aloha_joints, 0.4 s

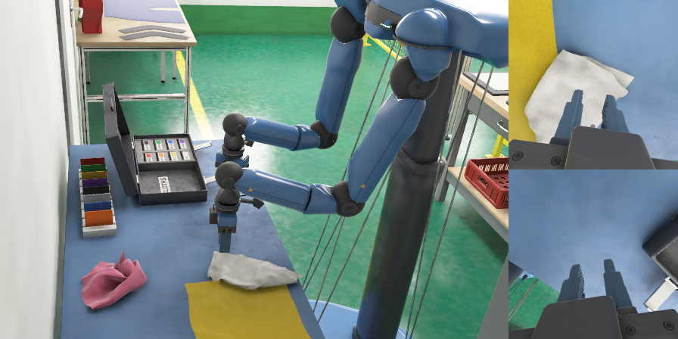R joints -10 -1 110 0 -109 -44, 420 -159 92, 0 0 -100, 80 -59 0, 28. L joints -14 11 93 0 -104 7, 489 110 77, 1 0 -100, -12 -99 0, 28. Torso joints 745. Base. Camera 792 1426 1102, -23 -83 -50, -97 23 8
[-0.252, 0.188, 1.626, 0.000, -1.809, 0.129, 0.29, -0.168, -0.014, 1.919, -0.005, -1.903, -0.769, 0.30, 0.745, 0.000, 0.000, 0.000]

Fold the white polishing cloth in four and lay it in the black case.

[-0.284, 0.179, 1.624, -0.004, -1.799, 0.459, 0.29, -0.168, -0.014, 1.919, -0.005, -1.903, -0.769, 0.30, 0.745, 0.000, 0.000, 0.000]
